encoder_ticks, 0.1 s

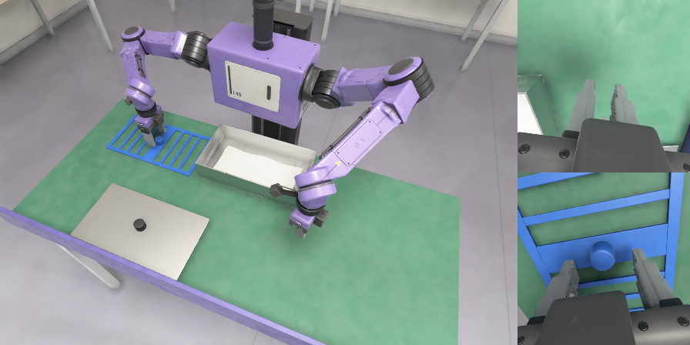R joints 141 100 34 143 -60 -115 -10, 319 -314 46, 0 0 -100, 100 7 0, 65. L joints 153 44 21 101 -27 -84 129, 497 332 161, 0 0 -100, 99 -16 0, 22. Torso joints 706. Base. Camera 891 383 923, -54 -25 -81, -43 90 1
3658,3187,2438,3670,1360,741,1937,65,3788,2550,2282,3197,1737,1090,3513,22,706,0,0,2048

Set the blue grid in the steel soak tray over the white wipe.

3645,3189,2398,3665,1291,790,1909,65,3788,2551,2282,3197,1737,1090,3513,22,706,0,0,2048
